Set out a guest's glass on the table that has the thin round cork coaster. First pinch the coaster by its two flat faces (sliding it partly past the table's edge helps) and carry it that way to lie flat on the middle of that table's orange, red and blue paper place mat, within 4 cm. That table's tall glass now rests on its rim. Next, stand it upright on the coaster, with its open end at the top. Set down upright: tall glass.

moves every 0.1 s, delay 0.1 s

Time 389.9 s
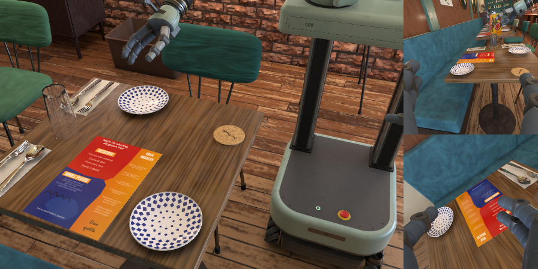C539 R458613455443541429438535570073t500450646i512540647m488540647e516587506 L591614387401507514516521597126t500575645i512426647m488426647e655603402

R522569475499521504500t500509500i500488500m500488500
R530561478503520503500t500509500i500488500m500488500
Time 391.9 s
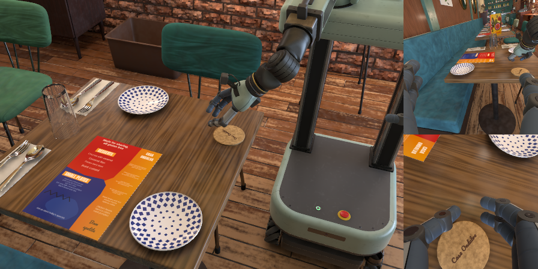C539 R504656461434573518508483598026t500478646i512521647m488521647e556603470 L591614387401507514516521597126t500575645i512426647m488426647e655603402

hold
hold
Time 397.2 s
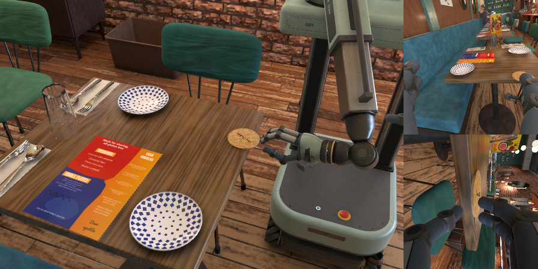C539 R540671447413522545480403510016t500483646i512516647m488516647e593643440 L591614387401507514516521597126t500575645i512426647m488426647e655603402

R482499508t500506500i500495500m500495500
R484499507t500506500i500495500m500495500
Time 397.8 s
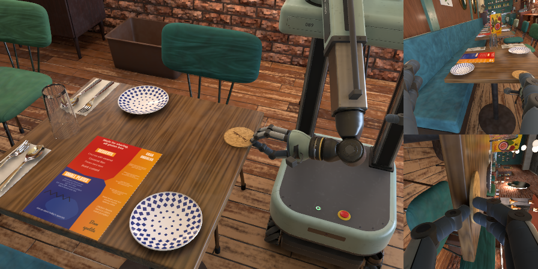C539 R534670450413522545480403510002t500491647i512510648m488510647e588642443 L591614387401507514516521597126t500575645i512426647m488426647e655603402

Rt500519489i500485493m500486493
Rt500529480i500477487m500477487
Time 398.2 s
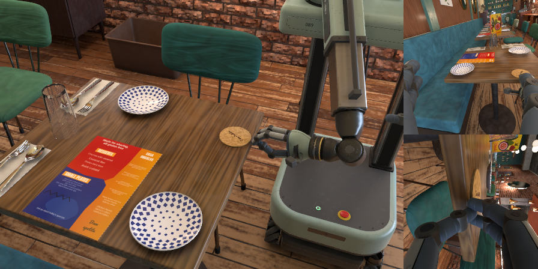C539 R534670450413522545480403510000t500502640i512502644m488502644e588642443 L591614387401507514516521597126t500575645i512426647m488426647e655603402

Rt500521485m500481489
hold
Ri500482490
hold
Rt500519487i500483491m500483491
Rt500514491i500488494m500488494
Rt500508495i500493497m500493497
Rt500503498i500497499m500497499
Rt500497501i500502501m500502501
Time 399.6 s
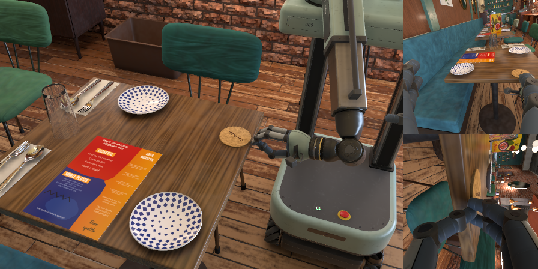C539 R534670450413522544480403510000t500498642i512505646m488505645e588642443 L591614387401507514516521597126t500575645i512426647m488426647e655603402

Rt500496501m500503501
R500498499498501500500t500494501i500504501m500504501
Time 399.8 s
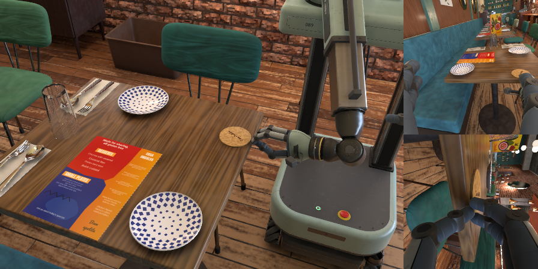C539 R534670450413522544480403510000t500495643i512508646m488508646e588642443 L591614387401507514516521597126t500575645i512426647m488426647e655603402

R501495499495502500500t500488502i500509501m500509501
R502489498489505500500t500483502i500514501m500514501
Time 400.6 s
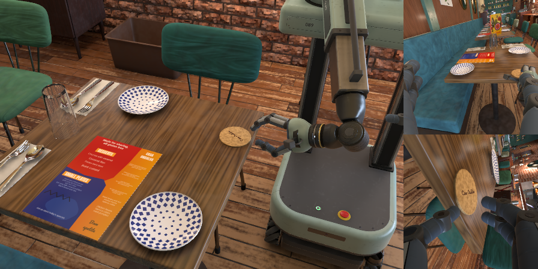C539 R534663450420538547484412544028t500477645i512522647m488522647e585628443 L591614387401507514516521597126t500575645i512426647m488426647e655603402

R480489507476511500500
R477491509476511499500
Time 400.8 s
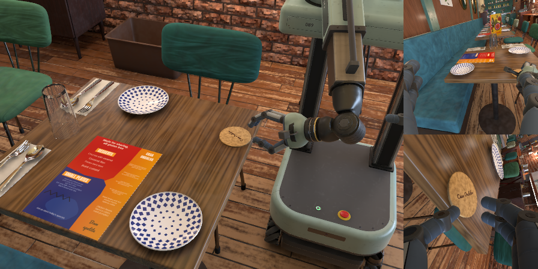C539 R531661451423544546487418556026t500478645i512521647m488521647e581623444 L591614387401507514516521597126t500575645i512426647m488426647e655603402

R476492510476511499500
R475493510476511499500
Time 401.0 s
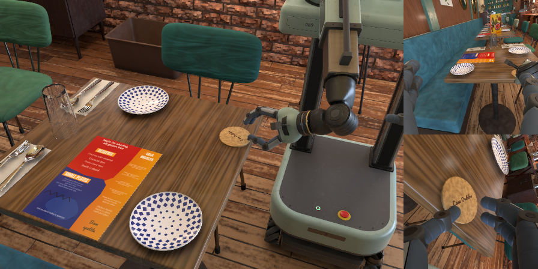C539 R528660452426550545491426567026t500478645i512521647m488521646e577619447 L591614387401507514516521597126t500575645i512426647m488426647e655603402

R474494510476511500500
R474495511476511500500
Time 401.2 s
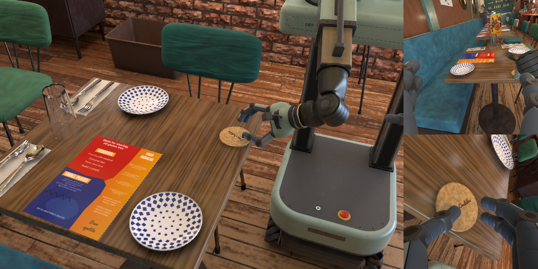C539 R524660454428555542495435576026t500478645i512521647m488521646e573615450 L591614387401507514516521597126t500575645i512426647m488426647e655603402

R474495511476511500500
R475496511476511499500
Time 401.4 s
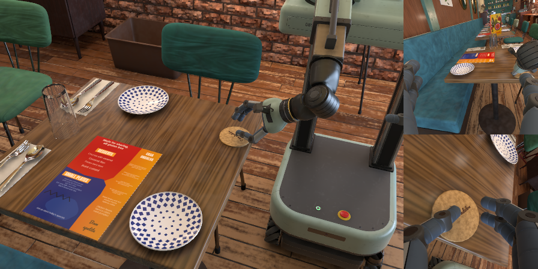C539 R520659455431561539500446584026t500478645i512521647m488521646e569612454 L591614387401507514516521597126t500575645i512426647m488426647e655603402

R475498510476511499500
R476499510477511500500
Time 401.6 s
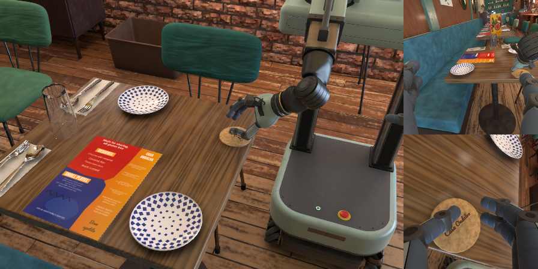C539 R516659457433566535505457590026t500478645i512521647m488521646e565609457 L591614387401507514516521597126t500575645i512426647m488426647e655603402

R477500509477510500500
R481501508481509500500
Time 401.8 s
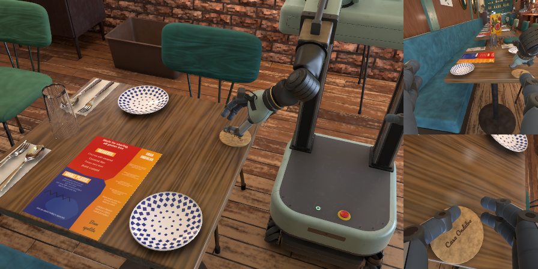C539 R513659458435569531511469594026t500478645i512521647m488521646e561607461 L591614387401507514516521597126t500575645i512426647m488426647e655603402

R486501507485507500500
R491501504490504500500
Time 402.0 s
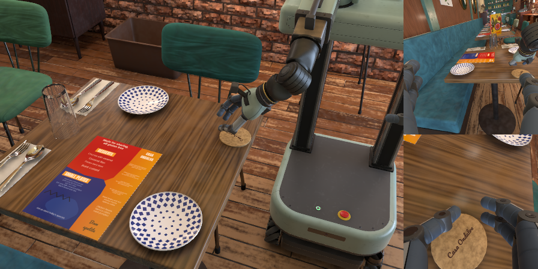C539 R510659460436572527515478596026t500478645i512521647m488521646e559606464 L591614387401507514516521597126t500575645i512426647m488426647e655603402

hold
hold
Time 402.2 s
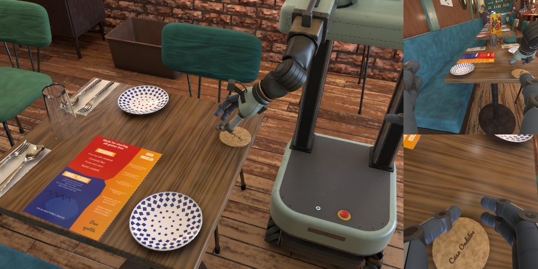C539 R509660460436573525517482597026t500478645i512521647m488521646e558606466 L591614387401507514516521597126t500575645i512426647m488426647e655603402

hold
hold
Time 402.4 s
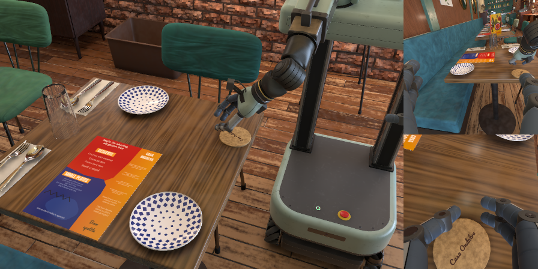C539 R509660460436573524517482597026t500478645i512521647m488521646e558606466 L591614387401507514516521597126t500575645i512426647m488426647e655603402

R497503501
R495507502
R492512503
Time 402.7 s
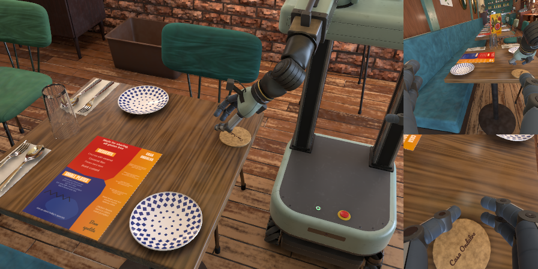C539 R508661460436573524517482597026t500478645i512521647m488521646e557607466 L591614387401507514516521597126t500575645i512426647m488426647e655603402

R492515503
R495515502
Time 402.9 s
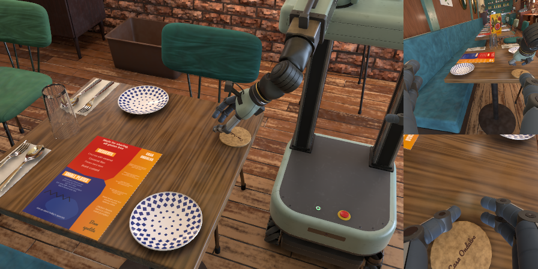C539 R507663461436573524517482597026t500478645i512521647m488521646e556608466 L591614387401507514516521597126t500575645i512426647m488426647e655603402

R499514500
R505509498
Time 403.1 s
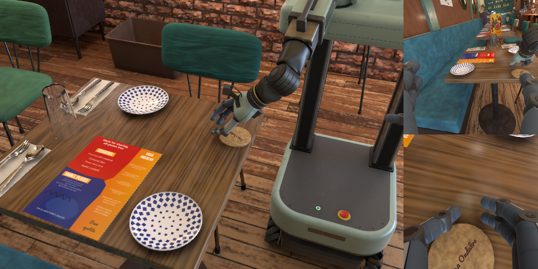C539 R506665461436573524517482597026t500478645i512521647m488521646e556610466 L591614387401507514516521597126t500575645i512426647m488426647e655603402

R511505496
R520501493
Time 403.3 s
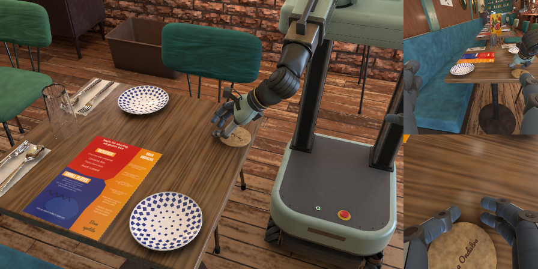C539 R507666460436573524517482597026t500478645i512521647m488521646e557611466 L591614387401507514516521597126t500575645i512426647m488426647e655603402

R528500491
R528500490
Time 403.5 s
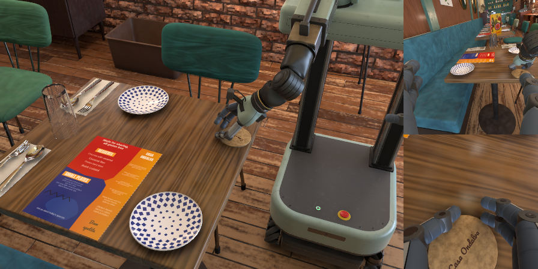C539 R511667459436573524517482597026t500478645i512521647m488521646e559611465 L591614387401507514516521597126t500575645i512426647m488426647e655603402

R523499492
R514495495503499500500t500500501
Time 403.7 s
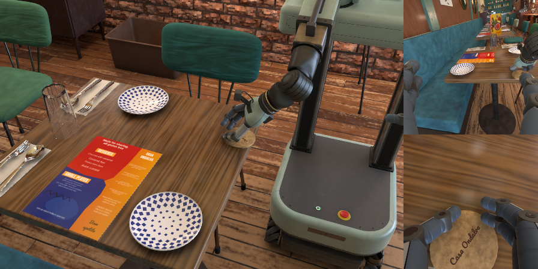C539 R515667457436573524517482597026t500478645i512521647m488521646e563611464 L591614387401507514516521597126t500575645i512426647m488426647e655603402

R507489497506498500500
R505481497511496500500
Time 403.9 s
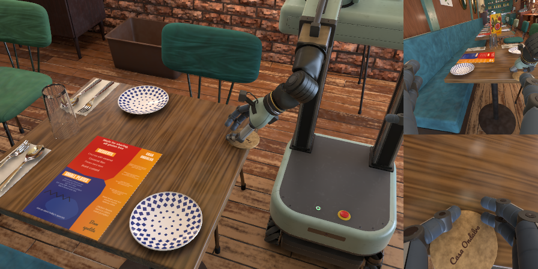C539 R517666457436572525516480597026t500478646i512521647m488521646e564611463 L591614387401507514516521597126t500575645i512426647m488426647e655603402

R508477496515493500500
R516481493519491500500
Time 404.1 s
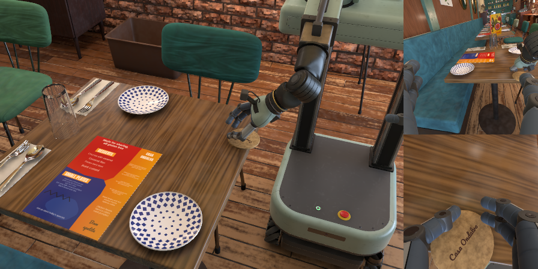C539 R518662456435571528513473596026t500478646i512521647m488521646e565609461 L591614387401507514516521597126t500575645i512426647m488426647e655603402

R526489489521490500500
R533496486523490501500
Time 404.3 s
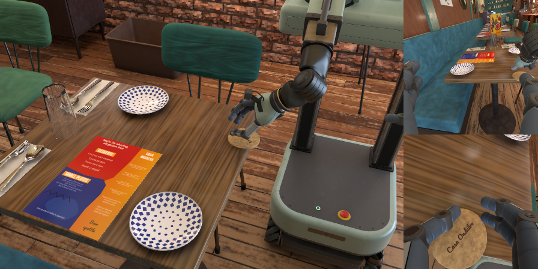C539 R521660455434568532508463593026t500478646i512521647m488521646e568609457 L591614387401507514516521597126t500575645i512426647m488426647e655603402

R537500484523490501500
R537502485523490501500
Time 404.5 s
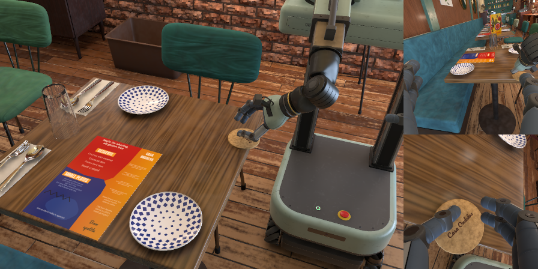C539 R526660453432563537503452588026t500478646i512521647m488521646e573611453 L591614387401507514516521597126t500575645i512426647m488426647e655603402

R535503486523490500500
R531505488523490500500
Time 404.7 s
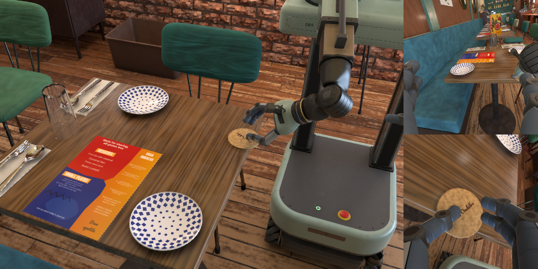C539 R532660450430558540498442581026t500478646i512521647m488521646e578614448 L591614387401507514516521597126t500575645i512426647m488426647e655603402

R526506489523490500500
R521508491523490500500
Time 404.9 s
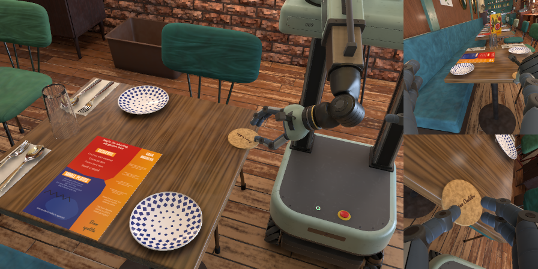C539 R536661449427553543494432573026t500478646i512521647m488521646e583618444 L591614387401507514516521597126t500575645i512426647m488426647e655603402

R517510493523490500500
R512511495523489500500
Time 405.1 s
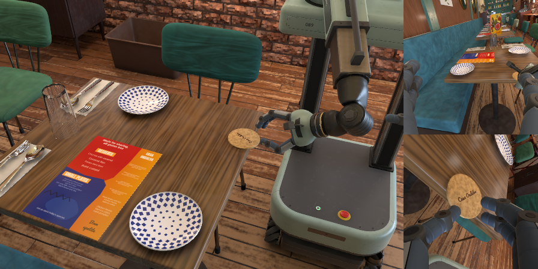C539 R539662447425548546490423563026t500478646i512521647m488521646e586622442 L591614387401507514516521597126t500575645i512426647m488426647e655603402

R509512496522489501500
R506513498523489501500
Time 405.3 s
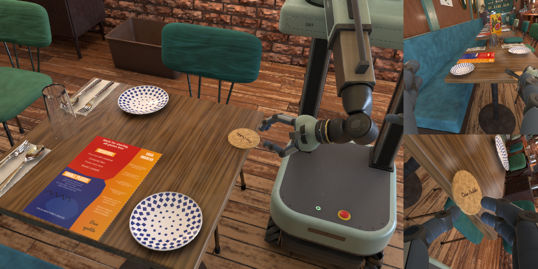C539 R541664446422542547486416553026t500478646i512521647m488521646e589626440 L591614387401507514516521597126t500575645i512426647m488426647e655603402

R505513499522490501500
R503514499523490500500
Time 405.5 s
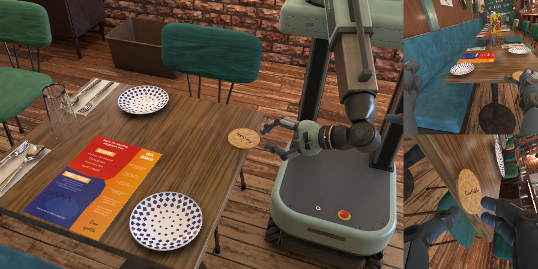C539 R541666446420536547484410541026t500478646i512521647m488521646e591631439 L591614387401507514516521597126t500575645i512426647m488426647e655603402

R503513499522490500500
R501513500521491500500
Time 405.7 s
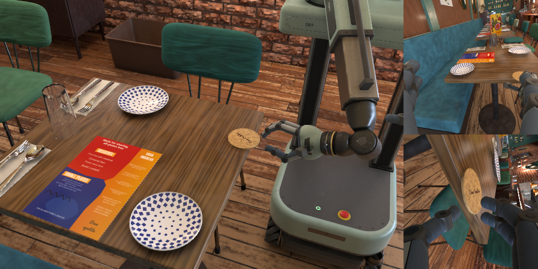C539 R542668446417531547482406529026t500478646i512521647m488521646e592636439 L591614387401507514516521597126t500575645i512426647m488426647e655603402

R498511502519491500500
R492508505514494500500
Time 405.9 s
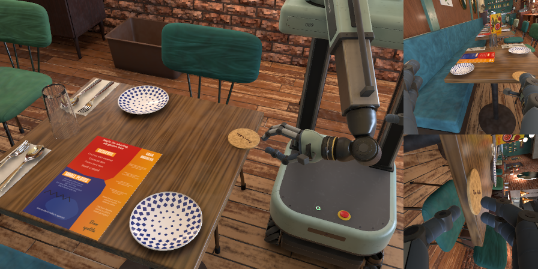C539 R542670446415526546480404518026t500478646i512521647m488521646e594640439 L591614387401507514516521597126t500575645i512426647m488426647e655603402

R486505507508496500500
R483502508504498500500
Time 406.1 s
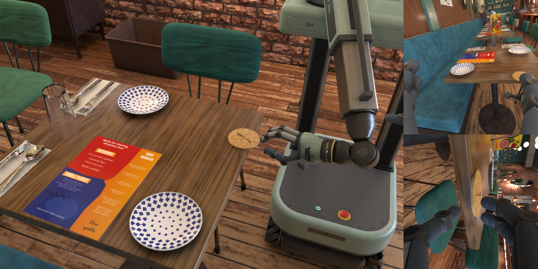C539 R540671447414523545480403512026t500478646i512521647m488521646e593642440 L591614387401507514516521597126t500575645i512426647m488426647e655603402

R483501508
R488499506
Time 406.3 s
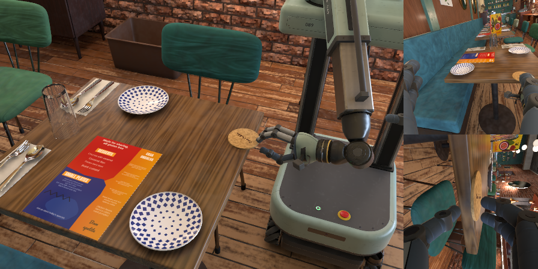C539 R537671448413523545480403510026t500478646i512521647m488521646e591643442 L591614387401507514516521597126t500575645i512426647m488426647e655603402

hold
hold
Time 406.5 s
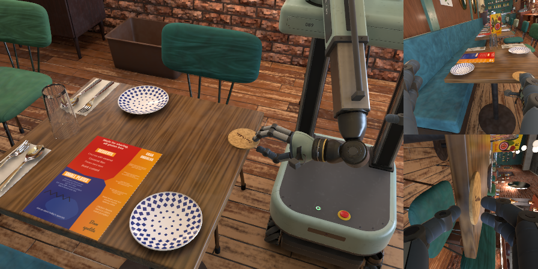C539 R536671449413523544480403510026t500478646i512521647m488521646e590643442 L591614387401507514516521597126t500575645i512426647m488426647e655603402

hold
hold
R496500502t500506499i500495500m500495500
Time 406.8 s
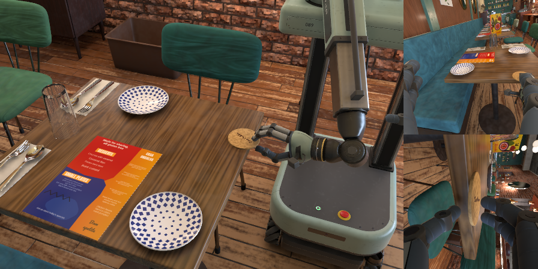C539 R536671449413523544480403510026t500478646i512521647m488521646e589643442 L591614387401507514516521597126t500575645i512426647m488426647e655603402

R493499503
R493499503t500506500i500495500
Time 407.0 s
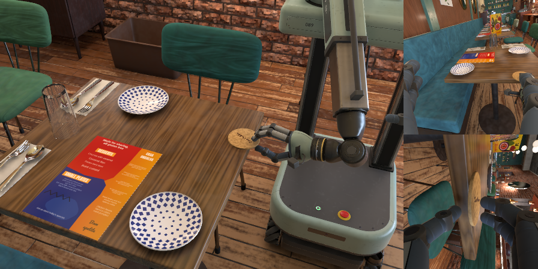C539 R535671450413523544480403510019t500482645i512518647m488518646e589643443 L591614387401507514516521597126t500575645i512426647m488426647e655603402

Rt500505500i500495500m500495500
Rt500504500i500495500m500495500
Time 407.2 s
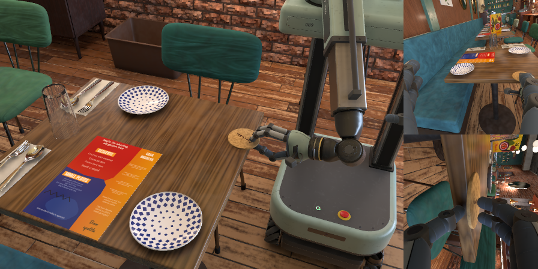C539 R534671450413523544480403510014t500485646i512516647m488516646e588642443 L591614387401507514516521597126t500575645i512426647m488426647e655603402

Rt500505500i500495500m500495500
Rt500505500i500495500m500495500
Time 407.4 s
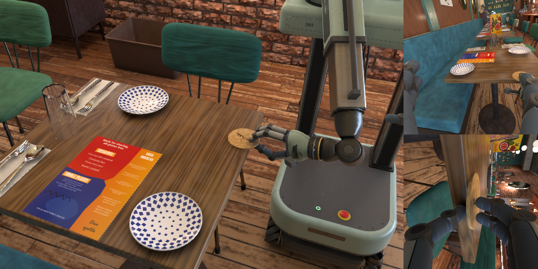C539 R534671450413523544480403510008t500487645i512513647m488513647e588642443 L591614387401507514516521597126t500575645i512426647m488426647e655603402

Rt500505500i500495500m500495500
Rt500505500i500495500m500495500
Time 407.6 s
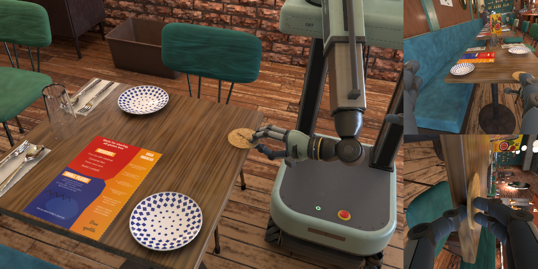C539 R534671450413523544480403510004t500490646i512511647m488511647e588642443 L591614387401507514516521597126t500575645i512426647m488426647e655603402

Rt500501500i500499500m500499500
Rt500513493i500490495m500491495
Rt500525485i500481490m500481490
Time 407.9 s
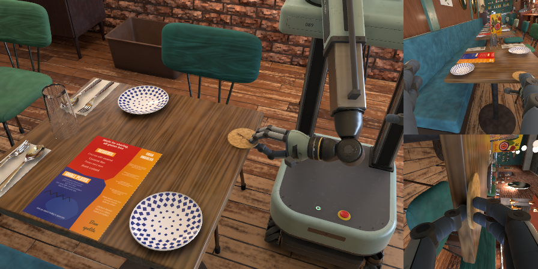C539 R534671450413523544480403510003t500490646i512510647m488510647e588642443 L591614387401507514516521597126t500575645i512426647m488426647e655603402

Rt500532478i500474486m500475486
Ri500475486
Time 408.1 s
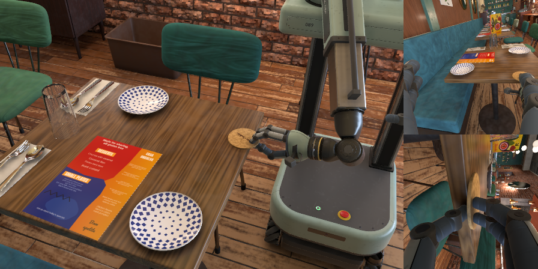C539 R534671450413523544480403510000t500492645i512509646m488509646e588642443 L591614387401507514516521597126t500575645i512426647m488426647e655603402

hold
R500500500
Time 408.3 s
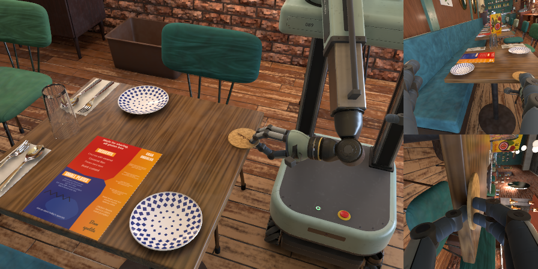C539 R534671450413522544480403510000t500492645i512508646m488508646e588643443 L591614387401507514516521597126t500575645i512426647m488426647e655603402

R499499500t500530480
R497492499499500499500
R493483497498500498500
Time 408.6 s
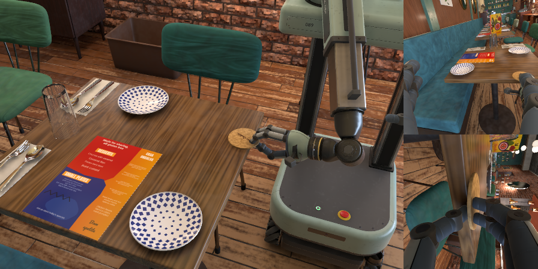C539 R534670450413522544480403510000t500492645i512508646m488508646e588642443 L591614387401507514516521597126t500575645i512426647m488426647e655603402

R484470494496498497500
R475460492494494497500
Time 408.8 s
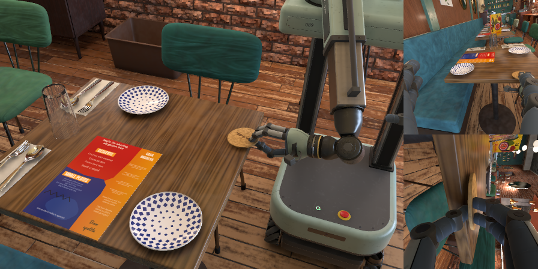C539 R532667449413524544478403511000t500493644i512509646m488509646e586638443 L591614387401507514516521597126t500575645i512426647m488426647e655603402

R468462490492488500500
R464470489491483504500
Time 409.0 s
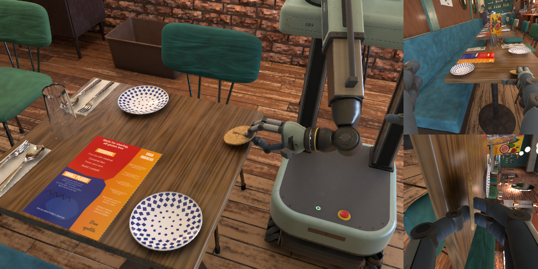C539 R527661448412527539477404514000t500493644i512509646m488509646e583631445 L591614387401507514516521597126t500575645i512426647m488426647e655603402

R462480488491480507500
R461487488491478508500
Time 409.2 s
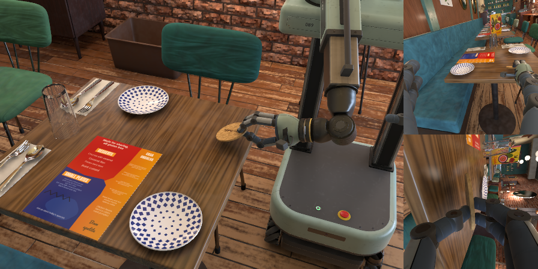C539 R521657446408526529478404517000t500493644i512509646m488509646e581628450 L591614387401507514516521597126t500575645i512426647m488426647e655603402

R460492488491477508500
R459495487491477507500
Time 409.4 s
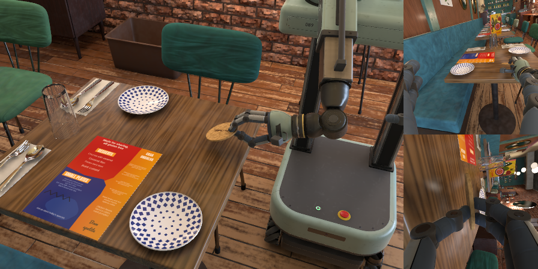C539 R515655444404523516481404519000t500493644i512509646m488509646e577628455 L591614387401507514516521597126t500575645i512426647m488426647e655603402

R456497486491476506500t500528481i500475486m500475486
R453498485492476504500
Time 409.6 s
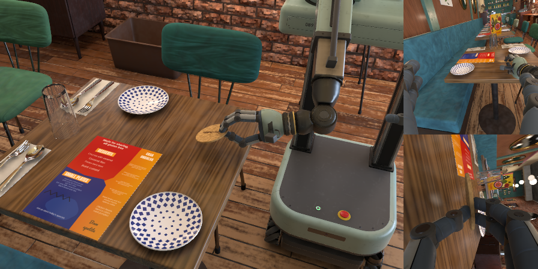C539 R508655442402519504482404521000t500493644i512509646m488509646e573629459 L591614387401507514516521597126t500575645i512426647m488426647e655603402

R450498485493475502500
R446498483494474501500
